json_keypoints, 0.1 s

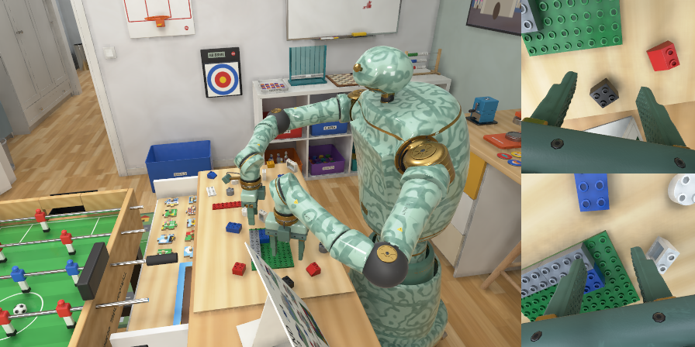R 553 15 71, 0 0 -100, -26 -97 0, 48. L 474 232 91, -1 0 -100, -92 39 1, 64. Base. Camera 603 981 780, -7 -87 -49, -99 11 -4
{"right": {"points": [553.1, 15.1, 191.3, 561.3, 47.8, 71.3, 544.0, -17.5, 71.4]}, "left": {"points": [474.8, 231.8, 211.4, 435.4, 248.0, 91.6, 512.5, 215.7, 91.1]}, "base": [0.0, 0.0, 0.000]}

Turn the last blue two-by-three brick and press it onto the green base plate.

{"right": {"points": [579.9, -34.8, 190.7, 594.3, -4.4, 70.6, 564.4, -65.0, 70.7]}, "left": {"points": [505.9, 181.2, 211.7, 467.0, 197.1, 91.8, 544.1, 164.9, 91.7]}, "base": [-0.1, 0.0, 0.000]}
